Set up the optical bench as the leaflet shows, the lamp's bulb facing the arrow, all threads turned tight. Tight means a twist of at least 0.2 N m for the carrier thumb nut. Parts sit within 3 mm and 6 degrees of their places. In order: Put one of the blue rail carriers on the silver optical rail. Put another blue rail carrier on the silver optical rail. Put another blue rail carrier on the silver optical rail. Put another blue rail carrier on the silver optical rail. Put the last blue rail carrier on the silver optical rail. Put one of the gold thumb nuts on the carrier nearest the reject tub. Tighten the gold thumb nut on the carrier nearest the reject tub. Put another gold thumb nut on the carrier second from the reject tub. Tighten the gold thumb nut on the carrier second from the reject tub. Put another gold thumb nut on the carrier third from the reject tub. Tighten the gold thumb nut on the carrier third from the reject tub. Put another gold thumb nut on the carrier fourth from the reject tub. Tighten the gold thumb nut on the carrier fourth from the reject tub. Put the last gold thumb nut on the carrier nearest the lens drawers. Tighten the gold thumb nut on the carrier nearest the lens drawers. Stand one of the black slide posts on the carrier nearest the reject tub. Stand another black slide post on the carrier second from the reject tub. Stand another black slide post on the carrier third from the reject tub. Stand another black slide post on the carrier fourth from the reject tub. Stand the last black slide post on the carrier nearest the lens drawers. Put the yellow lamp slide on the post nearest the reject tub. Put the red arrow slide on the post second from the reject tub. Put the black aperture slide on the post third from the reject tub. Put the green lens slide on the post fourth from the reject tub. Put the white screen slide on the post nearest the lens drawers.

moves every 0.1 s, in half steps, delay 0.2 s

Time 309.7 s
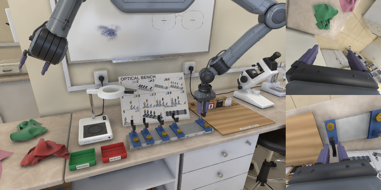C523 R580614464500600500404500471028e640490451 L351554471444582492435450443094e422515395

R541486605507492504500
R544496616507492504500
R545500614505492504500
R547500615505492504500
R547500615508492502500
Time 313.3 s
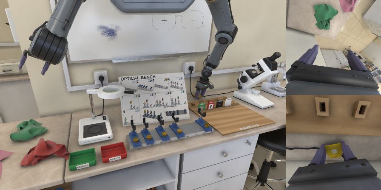C523 R607636562490598517415500448049e611514497 L351554471444582492435450443094e422515395

R500500500500500500490
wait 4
R505484489
R508468477
R517460463
R517458453
R517458447500496500500
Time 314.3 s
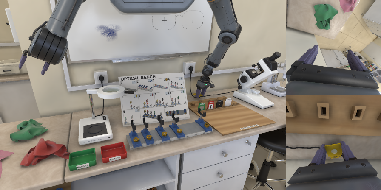C523 R609631558490598517415500448049e620511490 L351554471444582492435450443094e422515395

R518458445500490500500
R516458442499470496500
R512460441499448489500
R510464441497432487500
R509470438496424486500
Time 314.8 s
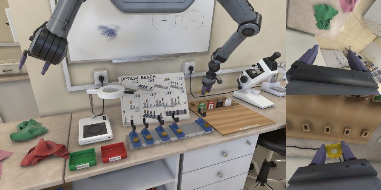C523 R613620545490598516421502439049e632501480 L351554471444582492435450443094e422515395

R509476438495420488500
R508484436494420490500
R509492432494420490500
R507498431494418492500
R498500433493418494500
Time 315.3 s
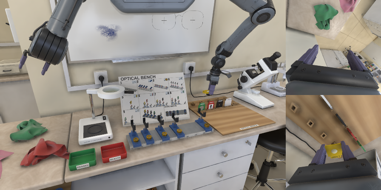C523 R615612525495600506489505401049e642485478 L351554471444582492435450443094e422515395

R491500435491420495500
R481500436490420497500
R474502439490418497500
R471510440490418499500
R470520446489420501500
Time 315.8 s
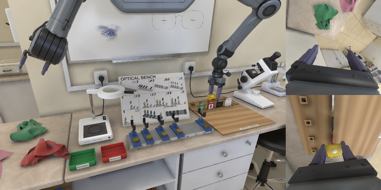C523 R613612507499600495563497422049e644482478 L351554471444582492435450443094e422515395

R472534451489420503500
R472548451488420505500
R476556454488420507500
R476558458488424507500
R481546470490442506500
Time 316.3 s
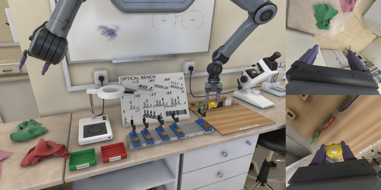C523 R605621493504599486599495490049e638492478 L351554471444582492435450443094e422515395

R488530478493460504500
R497514489497478503500
R501504498499494502500
hold
hold
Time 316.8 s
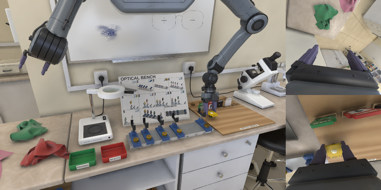C523 R601631486506598481595500530049e634499479 L351554471444582492435450443094e422515395

R498506499
R500512500
R500514500
R500512500
R498508499
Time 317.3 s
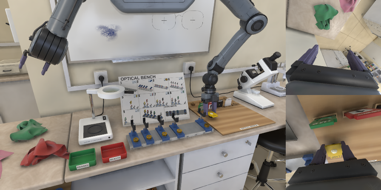C523 R601632486506598481595500530049e633500479 L351554471444582492435450443094e422515395

hold
R500502500
hold
R500502500500500500520
hold
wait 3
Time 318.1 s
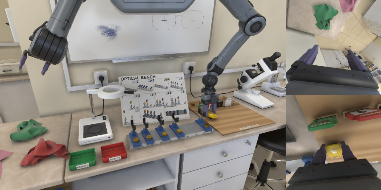C523 R601634486506598481595500530054e632501479 L351554471444582492435450443094e422515395

hold
R500496500
R499478504
R500462508502504499500
R501466504509526498500
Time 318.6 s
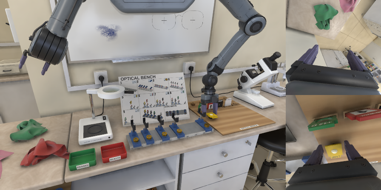C523 R601632487506598481595500530069e633500479 L351554471444582492435450443094e422515395

R501482496515548498500
R501492490521564500500
R503498490523576500500
R505498491522580502500
R503498490523580507500
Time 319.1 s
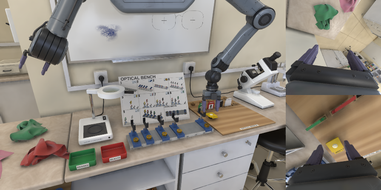C523 R601627486501600494598497482069e639493473 L351554471444582492435450443094e422515395

R503498488522580510500
R503498488521580514500
R503498490520580518500e504494472
R503500488519578520500e502498471
R503500488516578523500
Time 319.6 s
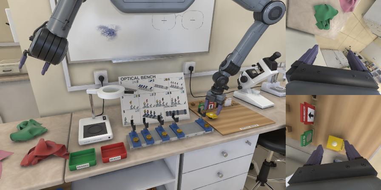C523 R602626483494599516557516419069e641489464 L351554471444582492435450443094e422515395

R504498487515578527500
R503498488514576531500
R504498487514574533500
R503498488512574537500
R506498487511572541500
